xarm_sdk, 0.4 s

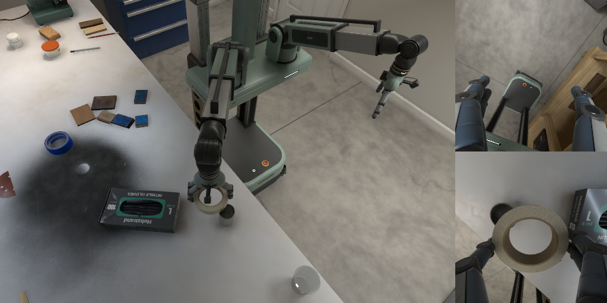R 520 -573 1022, 0 0 -100, -57 -82 0, 103, tips 0 -62 146, 12 58 147, -12 59 147. L 580 170 1073, 0 0 -100, 47 -88 0, 126, tips 0 75 145, 12 -74 147, -12 -74 147. Camera 873 -781 1848, -46 35 -82, 58 81 2
right.set_servo_cartesian([519.5, -573.4, 1021.6, 179.9, 0.0, -34.7])
right.set_gripper_position(697)
right.move_thumb(0.0, -62.2, 146.0)
right.move_index(11.5, 58.0, 147.2)
right.move_middle(-11.5, 58.5, 146.7)
left.set_servo_cartesian([580.3, 170.3, 1072.9, -179.9, 0.0, 27.9])
left.set_gripper_position(850)
left.move_thumb(0.0, 75.1, 145.4)
left.move_index(11.5, -74.1, 146.5)
left.move_middle(-11.5, -74.1, 146.5)

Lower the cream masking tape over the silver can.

right.set_servo_cartesian([576.2, -550.7, 1016.4, 179.9, -0.1, -35.7])
right.set_gripper_position(596)
right.move_thumb(0.0, -48.1, 147.5)
right.move_index(11.5, 46.8, 148.3)
right.move_middle(-11.5, 46.9, 147.8)
left.set_servo_cartesian([580.1, 170.3, 1073.0, -179.9, 0.0, 28.0])
